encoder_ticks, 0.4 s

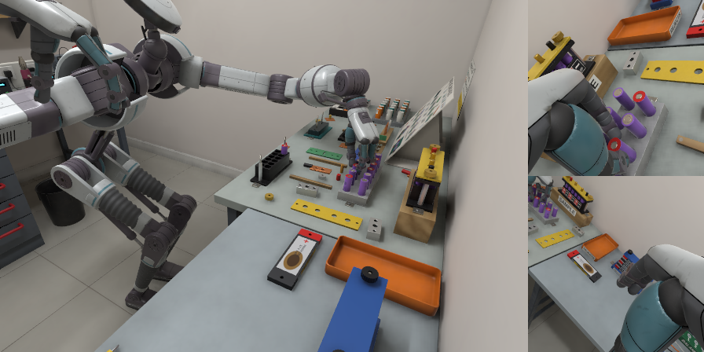R joints 147 111 -54 126 -72 102 -162, 341 -542 1161, 1 0 -100, 100 1 1, 119, tips 21 -14 152, 30 130 154, 6 130 155. L joints 113 21 -66 83 75 -69 -1, 856 -95 877, 0 0 -100, -53 85 0, 5, tips 21 -39 153, 24 -76 155, 9 -54 91. Torso joints 270. Base. Camera 733 -971 1296, -16 86 -49, 98 20 2
3720,3317,1434,3482,1224,3211,206,119,21,-14,152,30,130,154,6,130,155,3335,2288,1292,2992,2899,1259,2039,5,21,-39,153,24,-76,155,9,-54,91,270,0,0,2048

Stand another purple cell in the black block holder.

3721,3317,1434,3482,1224,3211,205,119,21,-14,152,30,130,154,6,130,155,3351,2284,1303,2990,2909,1240,2041,0,22,-52,149,26,-64,151,9,-54,85,270,0,0,2048
